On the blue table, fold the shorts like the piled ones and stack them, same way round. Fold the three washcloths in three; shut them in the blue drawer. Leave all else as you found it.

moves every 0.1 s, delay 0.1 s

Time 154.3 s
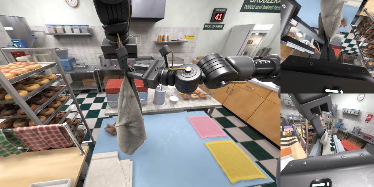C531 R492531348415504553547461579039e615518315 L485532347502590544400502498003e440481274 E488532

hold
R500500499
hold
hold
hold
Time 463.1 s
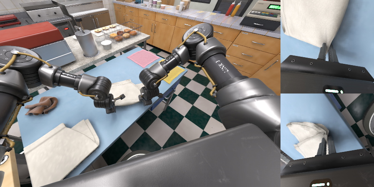C552 R507642348486591538524541412007e558541347 L455642335493591541523541412010e409544310 E486552

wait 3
R500501501
R500499501 L500500500
R500492501501500500500 L499493501
R499486502502500501500 L499487501501500500500
R499481502503500501500 L499483502502499500500
R499480502 L499481501
R499479502 L499480502
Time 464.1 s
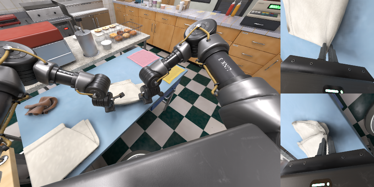C552 R506636348485590541523543413007e558536346 L455636335493590542523543413008e409539309 E486552

R499480502499500499500 L499479502499500500500
R499480503498500499500 L498480503498500500500
R498479504 L498479504498500500500
R498479504498500500500 L498479504498500500500
R497479503498500500500e504480495 L497479504498500500500
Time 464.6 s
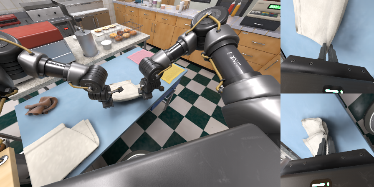C552 R506625350486591538524541412007e561528344 L454625337493592539524540411008e407531307 E486552

R497479504498500499500 L497479503498500499500
R497478504498500499500 L497479504
R497478504 L497479504498500499500
R497479504498500500500 L497479505
R497479506498501500500 L497478505497500500500
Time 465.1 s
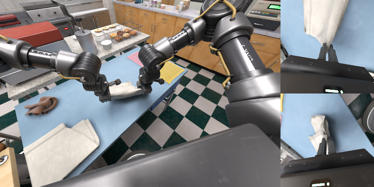C552 R504616352487593535524538411007e563519342 L452616339494593537524537410008e404524304 E486552

R497479506497501499500 L496478506497500500500e495481492
R496478506497500499500 L496478506497500499500
R495478506497500499500 L495478507498500499500
R495478507497500499500 L495478507498500499500
R495478508497500499500 L494478507497500499500
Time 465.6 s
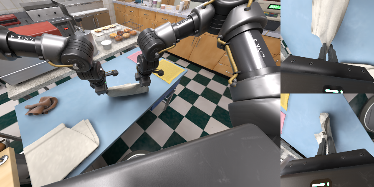C552 R502606355488594531524533409007e564513340 L450606342495594532524533409008e402517300 E486552

R494478508 L494478508497500499500
R494478508498500499500 L494477508497500500500
R494478508497500499500e497486493 L494478508497500500500
R494478508497500499500e497486493 L494478508e502481491
R494478508497500499500e496487493 L494479508498500499500e504478490
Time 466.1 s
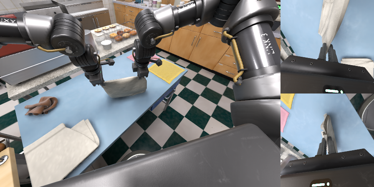C552 R499595359489596526525528407007e563507336 L447595346496596528525528407008e401510297 E486552

R495478508498500499500 L495478507497500499500e504480491
R495479508498500500500 L494478507497500499500e502486493
R494480508498500500500 L494479508
R493480508498500499500 L493480509498500500500
R493480508498500499500 L493481508498500500500
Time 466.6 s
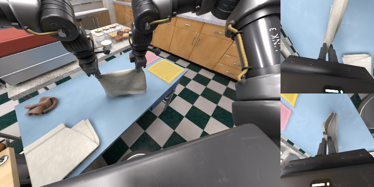C552 R496585363490597522525524406007e561502334 L444585350497597524525524406008e402503293 E486552

R493480508498500499500 L493480508498500499500
R494480508498500500500 L493480507498500499500
R494480508498500500500 L494480508
R494481508 L494481508498500500500
R494481508498500499500 L494481508498500500500e511486495
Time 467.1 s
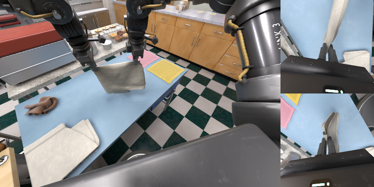C552 R493576367491598519525520405007e556499331 L441576354499598520525520405008e404499292 E486552

R493480508 L493481508498500500500e513484494
R493480508498500499500 L493480508498500500500e513486495
R494482506e485489490 L494482506e510491497
R497489504e490491492 L496488504
hold
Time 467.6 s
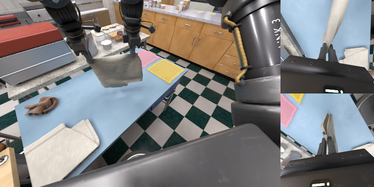C552 R490568371492598516526518405007e549494327 L438568357499598518525517405008e409494290 E486552

hold
hold
hold
L500500499500500499500
hold
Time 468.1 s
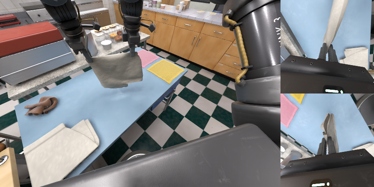C552 R490568371492598516526518405007e549494327 L438568357499598518525517405008e409494290 E486552

hold
hold
hold
hold
hold
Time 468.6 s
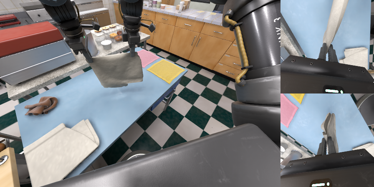C552 R490568371492598516526518405007e549494327 L438568357499598518525517405008e409494290 E486552

hold
hold
hold
hold
hold
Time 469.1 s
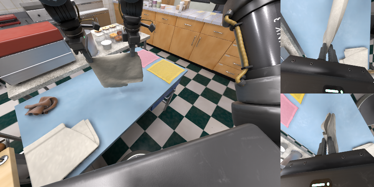C552 R490568371492598516526518405007e549494327 L438568357499598518525517405008e409494290 E486552

hold
hold
hold
hold
hold
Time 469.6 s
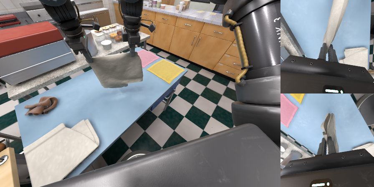C552 R490568371492598516526518405007e549494327 L438568357499598518525517405008e409494290 E486552

hold
hold
hold
hold
hold
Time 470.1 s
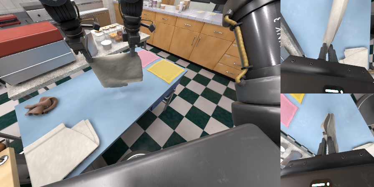C552 R490568371492598516526518405007e549494327 L438568357499598518525517405008e409494290 E486552

hold
hold
hold
hold
hold
hold
